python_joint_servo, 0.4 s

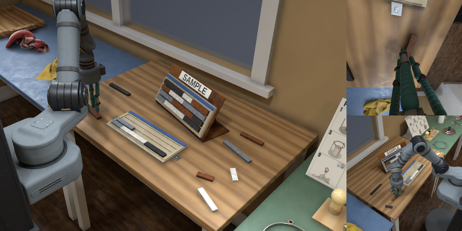R joints -21 -26 33 117 -9 34 77, 433 298 20, 0 0 -100, -63 -78 0, 29. Torso joints 741. Base. Camera -255 -853 875, 59 57 -57, 70 -71 1
arm.servo_j([-0.362, -0.461, 0.574, 2.048, -0.158, 0.600, 1.350])
arm.gripper.move(0.029)
torso.move(0.741)
base.move(0.000, 0.000, 0.000)

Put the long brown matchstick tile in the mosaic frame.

arm.servo_j([-0.360, -0.457, 0.529, 2.041, -0.174, 0.662, 1.327])
arm.gripper.move(0.019)
